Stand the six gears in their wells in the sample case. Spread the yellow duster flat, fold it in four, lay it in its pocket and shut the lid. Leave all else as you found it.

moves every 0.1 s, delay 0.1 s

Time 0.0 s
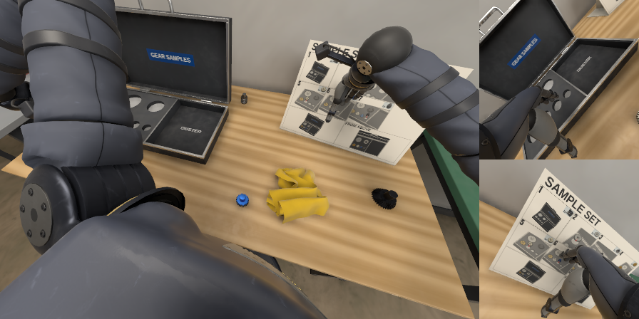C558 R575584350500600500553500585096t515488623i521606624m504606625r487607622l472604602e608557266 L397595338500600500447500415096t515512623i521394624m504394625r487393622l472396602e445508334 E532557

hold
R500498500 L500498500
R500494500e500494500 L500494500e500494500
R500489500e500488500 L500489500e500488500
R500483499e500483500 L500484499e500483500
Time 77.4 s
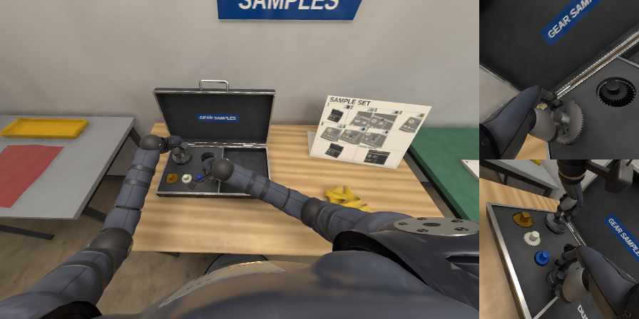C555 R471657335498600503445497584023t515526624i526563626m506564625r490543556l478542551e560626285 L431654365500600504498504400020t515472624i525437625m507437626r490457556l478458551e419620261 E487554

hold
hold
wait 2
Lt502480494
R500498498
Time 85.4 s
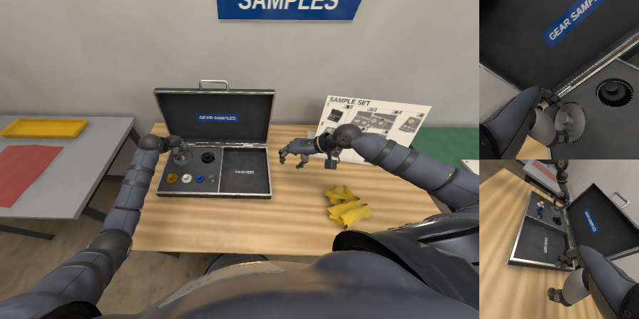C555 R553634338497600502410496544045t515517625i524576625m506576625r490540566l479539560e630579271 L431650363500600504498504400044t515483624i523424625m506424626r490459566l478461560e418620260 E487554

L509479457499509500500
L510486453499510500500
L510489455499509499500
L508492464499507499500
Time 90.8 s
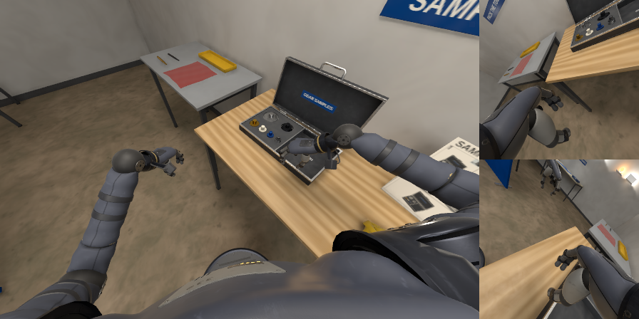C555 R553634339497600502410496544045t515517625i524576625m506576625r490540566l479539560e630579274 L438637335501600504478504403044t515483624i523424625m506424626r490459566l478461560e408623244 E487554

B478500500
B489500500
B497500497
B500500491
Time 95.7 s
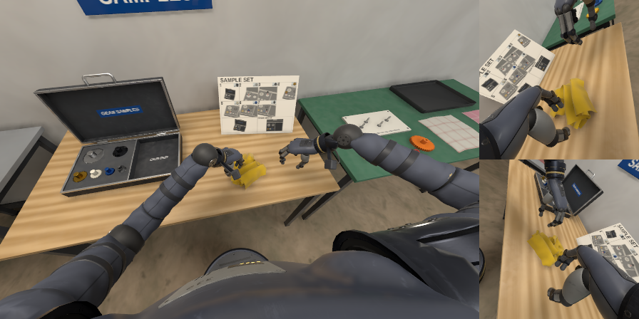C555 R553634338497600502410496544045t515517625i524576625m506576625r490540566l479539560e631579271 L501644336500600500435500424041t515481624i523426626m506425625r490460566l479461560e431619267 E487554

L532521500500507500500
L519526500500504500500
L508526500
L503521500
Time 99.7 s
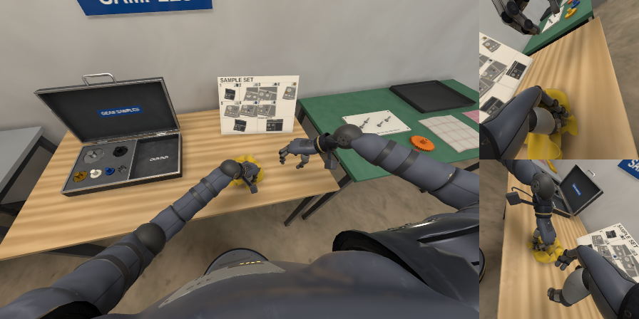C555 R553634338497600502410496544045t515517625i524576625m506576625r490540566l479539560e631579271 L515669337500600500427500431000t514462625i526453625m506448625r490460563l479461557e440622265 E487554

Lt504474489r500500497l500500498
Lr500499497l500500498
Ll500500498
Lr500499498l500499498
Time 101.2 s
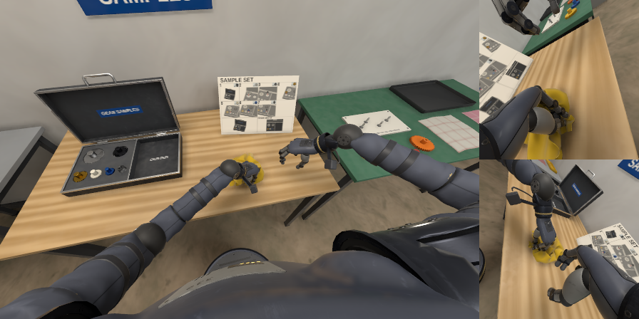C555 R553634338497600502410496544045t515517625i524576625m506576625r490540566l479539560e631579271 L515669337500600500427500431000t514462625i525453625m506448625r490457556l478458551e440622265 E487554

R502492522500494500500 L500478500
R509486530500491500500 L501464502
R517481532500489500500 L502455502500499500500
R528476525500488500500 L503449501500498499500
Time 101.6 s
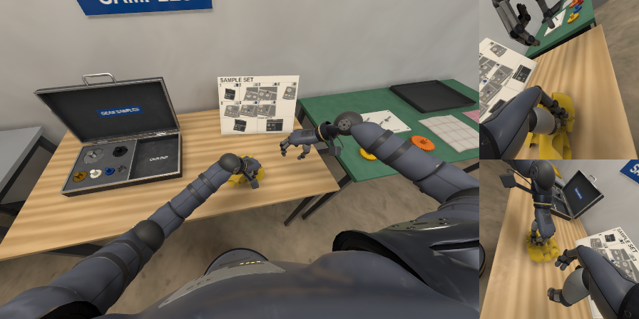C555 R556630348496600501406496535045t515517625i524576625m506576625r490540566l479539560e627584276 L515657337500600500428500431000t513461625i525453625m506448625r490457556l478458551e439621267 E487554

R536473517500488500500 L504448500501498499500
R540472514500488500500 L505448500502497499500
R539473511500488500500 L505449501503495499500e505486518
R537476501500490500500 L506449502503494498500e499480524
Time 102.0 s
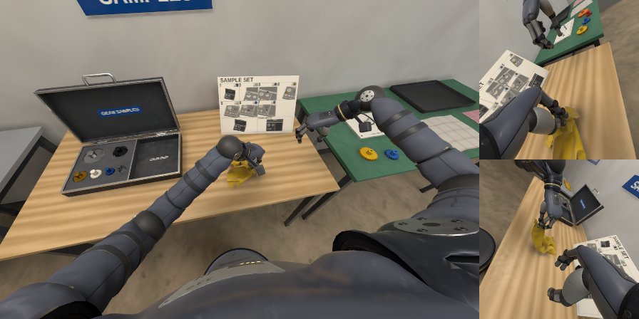C555 R573617357495600501401495514045t515517625i524576625m506576625r490540566l479539560e625581283 L517631337502600504432504427000t513461625i525453625m506448625r490457556l478458551e440616275 E487554

R534479490500493499500 L506449503504493498500e496474528
R527484486500495499500 L507449502504492498500e494467530
R518488488 L508449501505491497500e493461531
R509494493500499500500 L509449502506489496500e494456531
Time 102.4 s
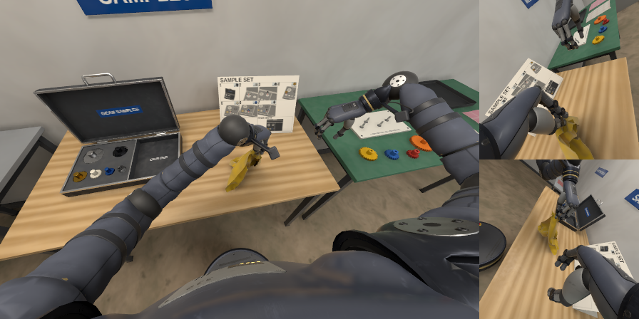C555 R585609352496600501400496506045t515517625i524576625m506576625r490540566l479539560e629573279 L520609339505599511441512420000t513461625i525453625m506448625r490457556l478458551e437602288 E487554

L509450502506488496500e497451530
L510450503507488496500e500448527
L510450503507488496500e504444524
L510450502507487496500e506442520
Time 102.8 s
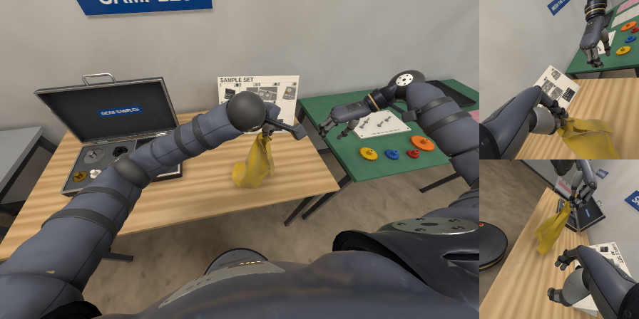C555 R586609352496600501400496506045t515517625i524576625m506576625r490540566l479539560e630572278 L525587340507597523458524412000t513461625i525453625m506449625r490457556l478458551e437579300 E487554

L510450501507487496500e509440515
L510451501507488496500e511437510
Re500500500 L509455502507489496500m499510495e510438505
L507465502505491497500t504475490e509449500
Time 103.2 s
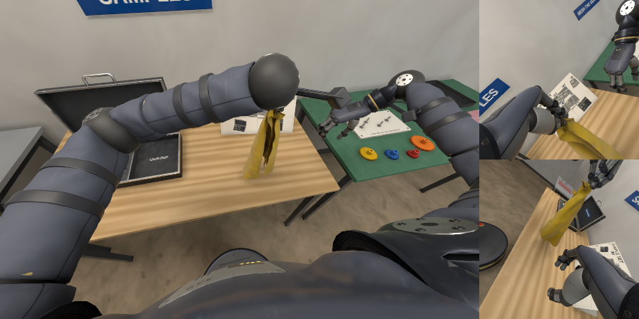C555 R586609352496600501400496506045t515517625i524576625m506576625r490540566l479539560e630572278 L529568341508594533475534409000t513461625i525453625m506449625r490457556l478458551e440558304 E487554

L505475501503494498500e508464498
L502487501502497499500e504484499
Le501496500
L499501500
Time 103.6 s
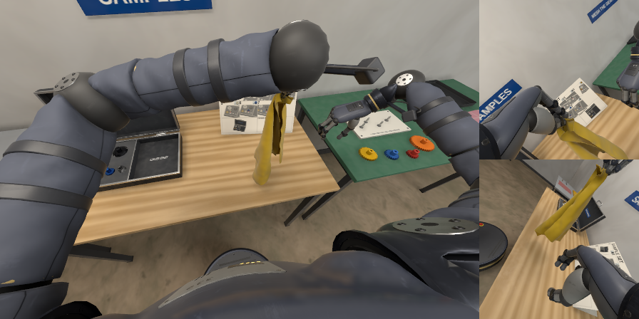C555 R586609352496600501400496506045t515517625i524576625m506576625r490540566l479539560e630573278 L531559342507592538483539409000t513461625i525453625m506449625r490457556l478458551e443543304 E487554

hold
hold
hold
R500500500
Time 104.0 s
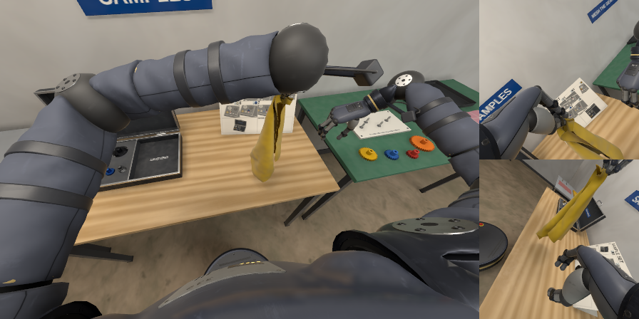C555 R586609352496600501400496506045t515517625i524576625m506576625r490540566l479539560e630573278 L531559342507592538483539409000t513461625i525453625m506449625r490457556l478458551e443543304 E487554

hold
R500500500
hold
hold
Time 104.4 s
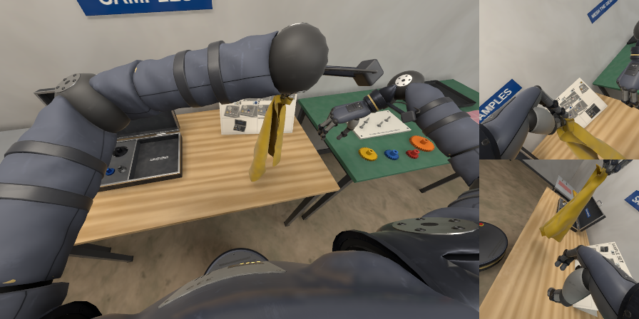C555 R586609352496600501400496506045t515517625i524576625m506576625r490540566l479539560e630573278 L531559342507592538483539409000t513461625i525453625m506449625r490457556l478458551e443543304 E487554

hold
R500500500
hold
hold
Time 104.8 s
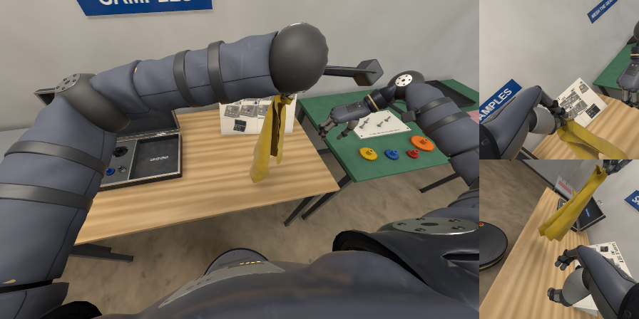C555 R586609352496600501400496506045t515517625i524576625m506576625r490540566l479539560e630573278 L531559342507592538483539409000t513461625i525453625m506449625r490457556l478458551e443543304 E487554

hold
hold
hold
hold
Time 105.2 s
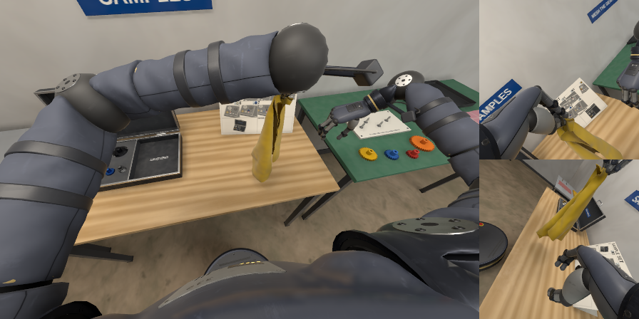C555 R586609352496600501400496506045t515517625i524576625m506576625r490540566l479539560e630573278 L531559342507592538483539409000t513461625i525453625m506449625r490457556l478458551e443543304 E487554

hold
hold
hold
hold
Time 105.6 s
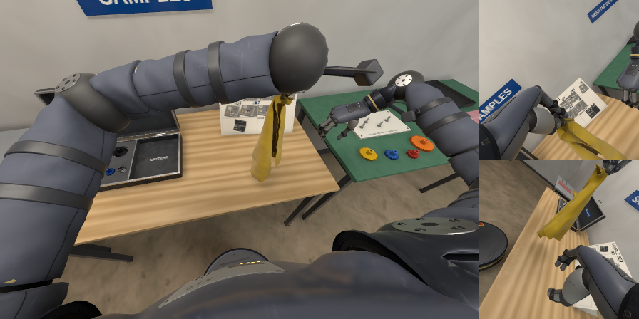C555 R586609352496600501400496506045t515517625i524576625m506576625r490540566l479539560e630573278 L531559342507592538483539409000t513461625i525453625m506449625r490457556l478458551e443543304 E487554

hold
hold
hold
hold
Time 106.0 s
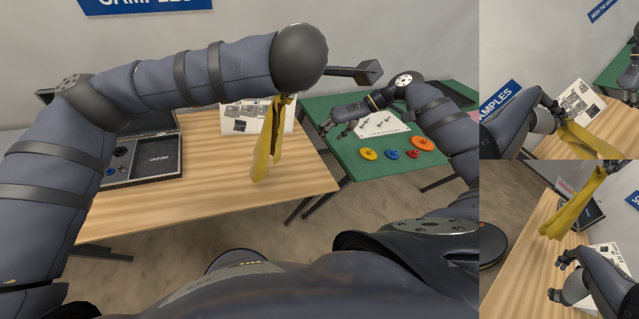C555 R586609352496600501400496506045t515517625i524576625m506576625r490540566l479539560e630573278 L531559342507592538483539409000t513461625i525453625m506449625r490457556l478458551e443543304 E487554

hold
hold
hold
hold
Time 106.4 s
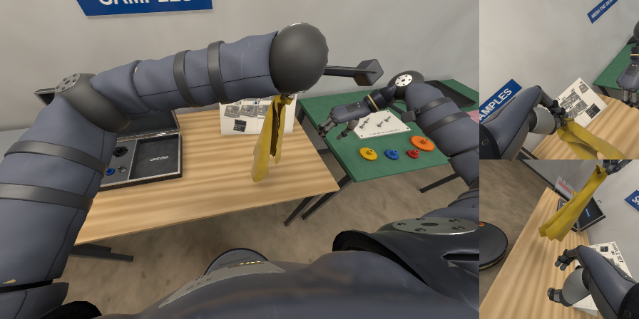C555 R586609352496600501400496506045t515517625i524576625m506576625r490540566l479539560e630573278 L531559342507592538483539409000t513461625i525453625m506449625r490457556l478458551e443543304 E487554

hold
hold
hold
hold
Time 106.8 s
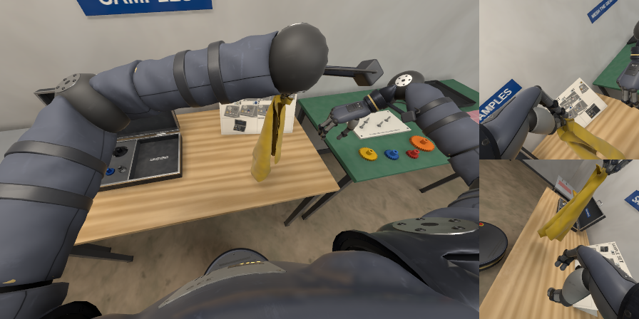C555 R586609352496600501400496506045t515517625i524576625m506576625r490540566l479539560e630573278 L531559342507592538483539409000t513461625i525453625m506449625r490457556l478458551e443543304 E487554

hold
hold
hold
hold
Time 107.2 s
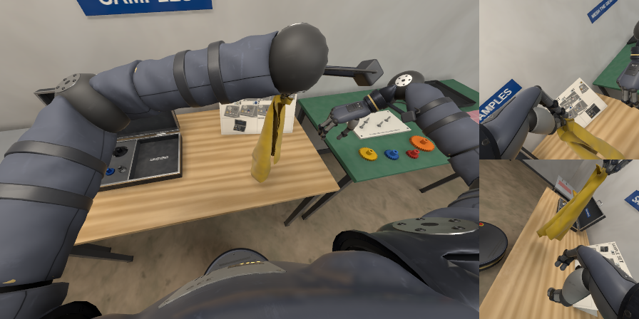C555 R586609352496600501400496506045t515517625i524576625m506576625r490540566l479539560e630573278 L531559342507592538483539409000t513461625i525453625m506449625r490457556l478458551e443543304 E487554

hold
hold
hold
hold
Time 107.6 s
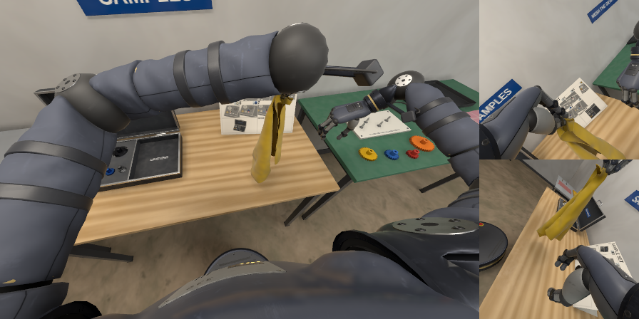C555 R586609352496600501400496506045t515517625i524576625m506576625r490540566l479539560e630573278 L531559342507592538483539409000t513461625i525453625m506449625r490457556l478458551e443543304 E487554

hold
hold
hold
hold
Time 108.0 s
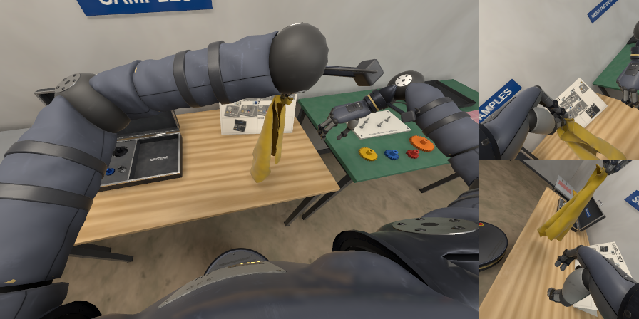C555 R586609352496600501400496506045t515517625i524576625m506576625r490540566l479539560e630573278 L531559342507592538483539409000t513461625i525453625m506449625r490457556l478458551e443543304 E487554

hold
hold
hold
hold
hold
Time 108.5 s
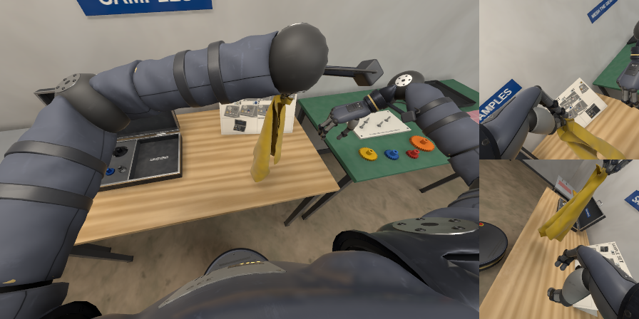C555 R586609352496600501400496506045t515517625i524576625m506576625r490540566l479539560e630573278 L531559342507592538483539409000t513461625i525453625m506449625r490457556l478458551e443543304 E487554

hold
hold
hold
hold
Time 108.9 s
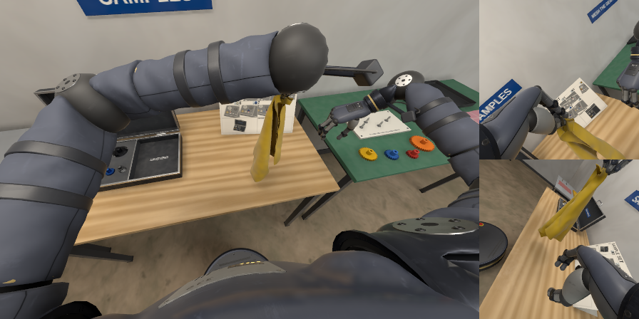C555 R586609352496600501400496506045t515517625i524576625m506576625r490540566l479539560e630573278 L531559342507592538483539409000t513461625i525453625m506449625r490457556l478458551e443543304 E487554

hold
hold
hold
hold
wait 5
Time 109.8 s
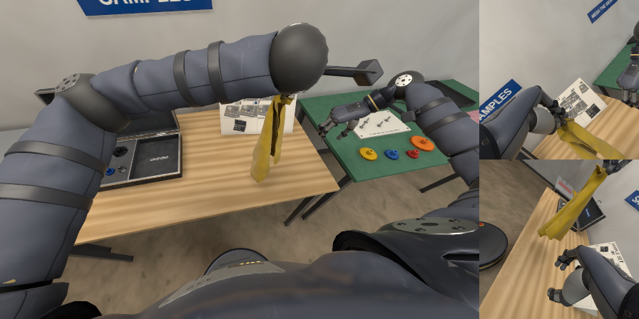C555 R586609352496600501400496506045t515517625i524576625m506576625r490540566l479539560e630573278 L531559342507592538483539409000t513461625i525453625m506449625r490457556l478458551e443543304 E487554

hold
hold
hold
hold
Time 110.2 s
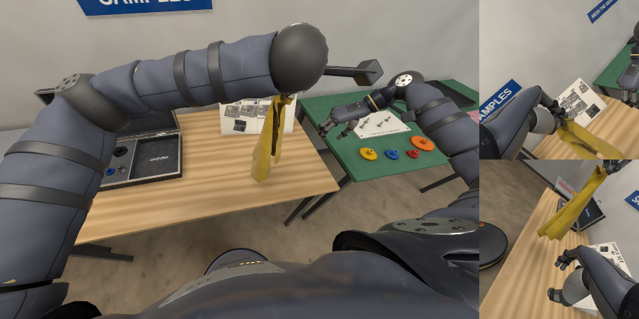C555 R586609352496600501400496506045t515517625i524576625m506576625r490540566l479539560e630573278 L531559342507592538483539409000t513461625i525453625m506449625r490457556l478458551e443543304 E487554

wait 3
L499501499500499500500
L494510498499497500500e495493499
L488521497498495500500e489485497
L480532496498492500500e487498499
L475541495497490500500e488515501
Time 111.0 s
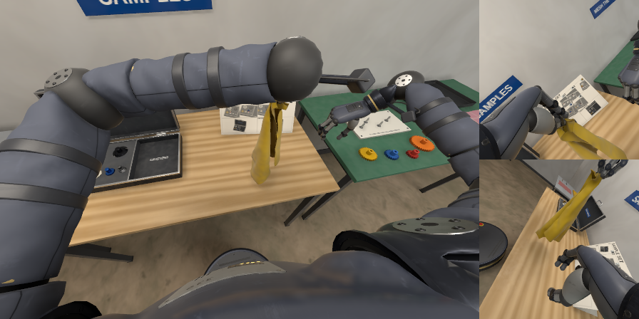C555 R586609352496600501400496506045t515517625i524576625m506576625r490540566l479539560e630572278 L527565341505593537488537408000t513461625i525453625m506449625r490457556l478458551e439540304 E487554

L473545495496489500500
L472546495496489500500
L471545494496490501500
L469544493496492501500e481521497
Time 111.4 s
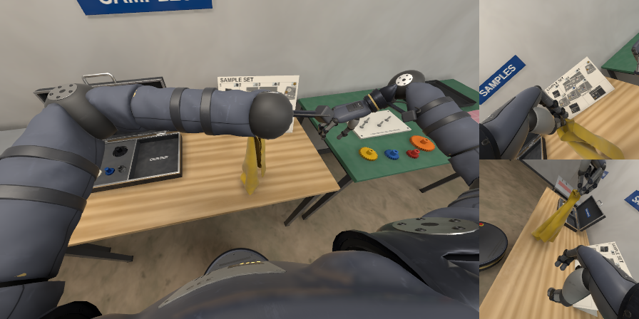C555 R586609352496600501400496506045t515517625i524576625m506576625r490540566l479539560e630573278 L516583339501594533502533406000t513461625i525453625m506449625r490457556l478458551e435548304 E487554

L466542492496494500500e475519495
L464540492496495500500
L463539492496496500500
R499499501 L462538493496497500500
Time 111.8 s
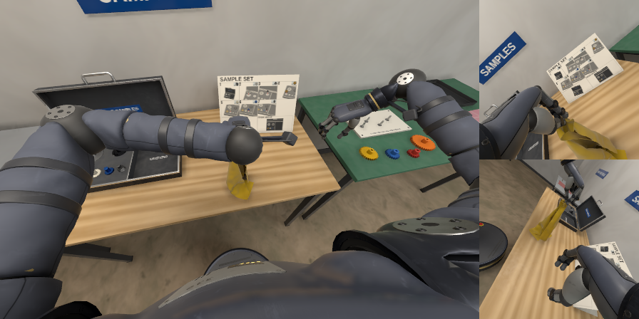C555 R586608352496600501400496506045t515517625i524576625m506576625r490540566l479539560e630572279 L500603335497596527512527404000t513461625i525453625m506449625r490457556l478458551e421559300 E487554

R492504505500502500500 L462538492496498500500e464517484
R482508511500504500500 L462537492496498500500e465514482
R472513515500508500500 L461538492496498500500e466514480
R464518515500511500500 L461539492496498499500e467514478
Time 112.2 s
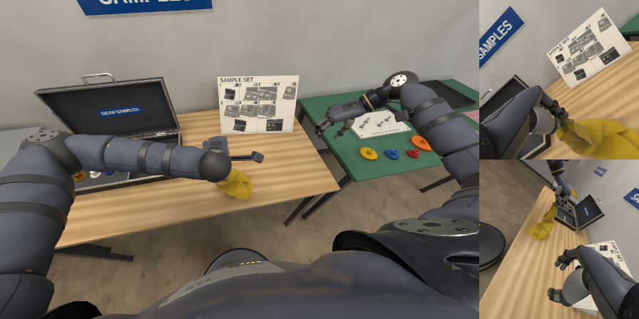C555 R582611355496600501400496509045t515517625i524576625m506576625r490540566l479539560e628576281 L485619332497598522515522404000t513461625i525453625m506449625r490457556l478458551e410566295 E487554

R458520507500513499500 L461538492497498499500e468513476
R456520496500515500500 L461537492497498500500e470510476
R458520485501516500500 L461537491496498500500e472509475
R460521479501516500500 L462536491497498499500e474510473
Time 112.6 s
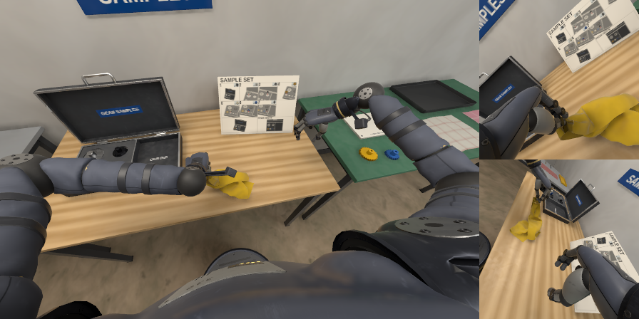C555 R565619357496600501404496528045t515517625i524576625m506576625r490540566l479539560e625582283 L468636328497599516518517403000t513460625i525453625m506448625r490457556l478458551e396572284 E487554

R461521476500517500500 L462535492497499499500e476507473
R462521473500517501500 L461533492497499500500e478504474
R467520469500517501500 L461529492498499500500e480503474
R472519464500517500500 L462526491498499500500e480501474
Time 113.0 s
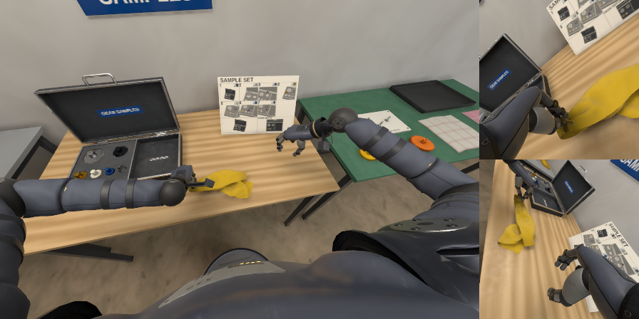C555 R548629347497600502414497551045t515517625i524576625m506576625r490540566l479539560e625585278 L451651324498599511520512403000t513460625i525453625m506448625r490457556l478458551e385575273 E487554

R478518462500516500500e498517482 L463521491e481499476
R483516463501515500500 L465517492e484498476
R488513470500512500500 L470513494e487497480
R492509480500508500500 L477509495e491497485
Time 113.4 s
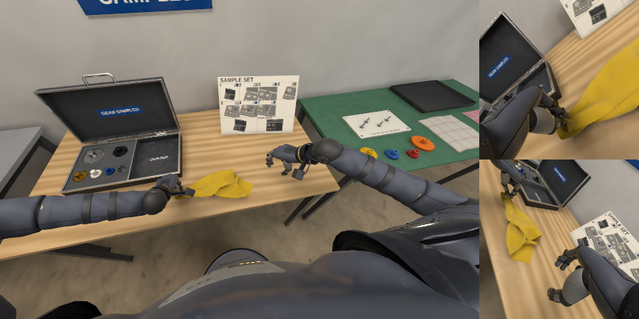C555 R538636331498600503429496570045t515517625i524576625m506576625r490540566l479539560e625592271 L435661321498600509521510403000t513460625i525453625m506448625r490457556l478458551e378575262 E487554

R496505491500504500500 L488504498
L496502500
R501501500
L500500500
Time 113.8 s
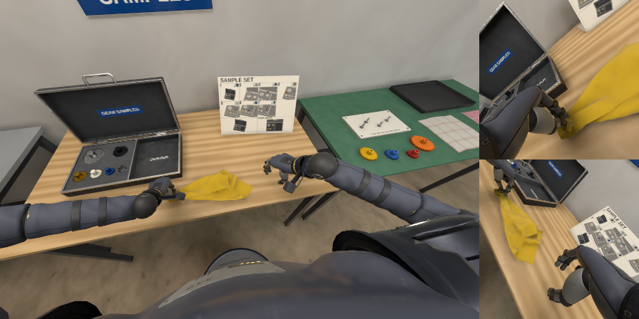C555 R536639326497600503435496576045t515517625i524576625m506576625r490540566l479539560e624595268 L428664319498600510521510403000t513460625i525453625m506448625r490457556l478458551e375574257 E487554

hold
hold
R488502503500504500500t500502500m500499500
R474505505499507500500t500510499i499495500m500495499r500500499l500500499
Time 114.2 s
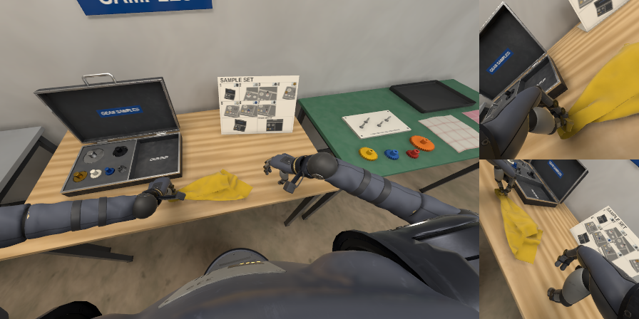C555 R535639326498600503435496576045t515517625i524576625m506576625r490540566l479539560e624595268 L428664319498600510521510403000t513460625i525453625m506448625r490457556l478458551e375574257 E487554

R461507508499510499500t500504500i500497500m500497500r500501500 L500500500
R451508510499512499500t501510498i500495499m500495499r500500499
R446509510499514499500t502519495i499490498m500490497r500500497l501501498
R446509510499514499500t500498500i500500501m500500501r500500501l501500500
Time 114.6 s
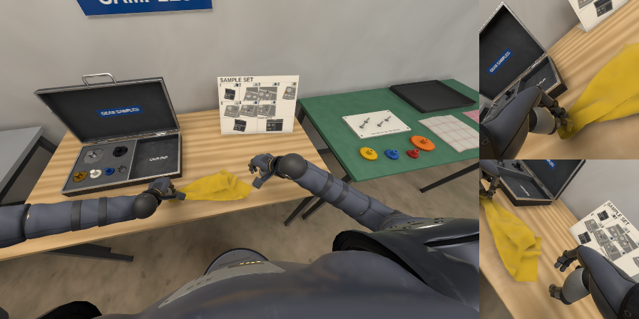C555 R517643329498600501448498586030t516526623i524571625m506571625r490540565l478539559e604614273 L428664319498600510521510403000t513460625i525453625m506448625r490457556l478458551e375574257 E487554

R448511509499512499500t499491502i500503501m500503501r500500501
R452515508500510499500i501505501r500500502
R457519508500508500500m500502500l500500501
R463522507500505500500
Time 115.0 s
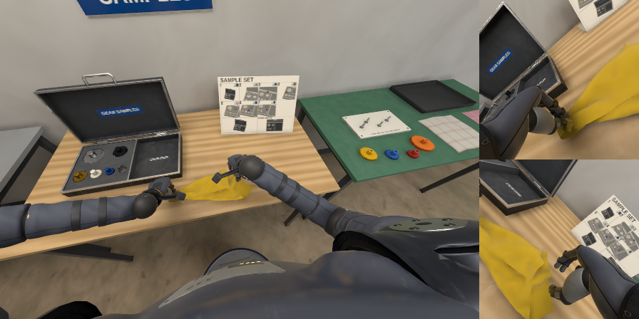C555 R493650334500600500466500594035t515522624i524572625m506572625r490540566l479539559e571627279 L428664319498600510521510403000t513460625i525453625m506448625r490457556l478458551e375574257 E487554

R473520505
R482516503
R491510501
R497504500
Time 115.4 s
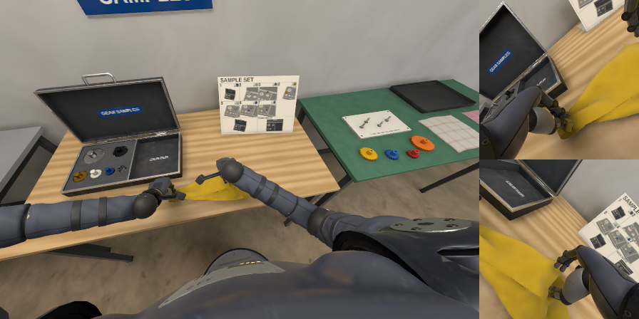C555 R484657335500600500467500594036t515521625i524572625m506572625r490540566l479539560e563628279 L428664319498600510521510403000t513460625i525453625m506448625r490457556l478458551e375574257 E487554

R500501500
hold
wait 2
R501511499
R501523499
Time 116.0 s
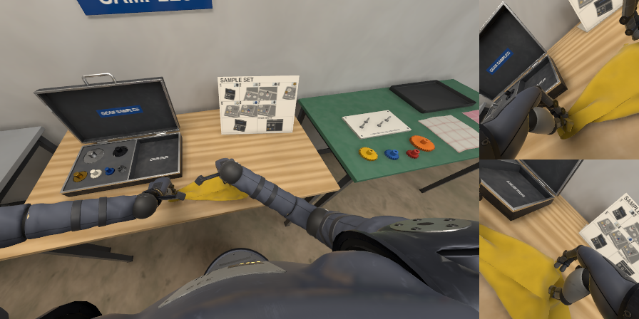C555 R484657335500600500467500594036t515521625i524572625m506572625r490540566l479539560e563628279 L428664319498600510521510403000t513460625i525453625m506448625r490457556l478458551e375574257 E487554

R500526499e504502495
R500521500e503501497
R500512500e501501498
hold
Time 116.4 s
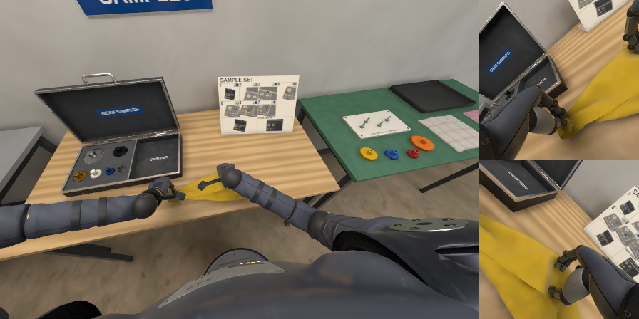C555 R484667335500600500467500594036t515521625i524572625m506572625r490540566l479539560e564629277 L428664319498600510521510403000t513460625i525453625m506448625r490457556l478458551e375574257 E487554

hold
hold
Rt500505500i500495500m500496500
Rt500506500
Rt500506500i500494500m500495500
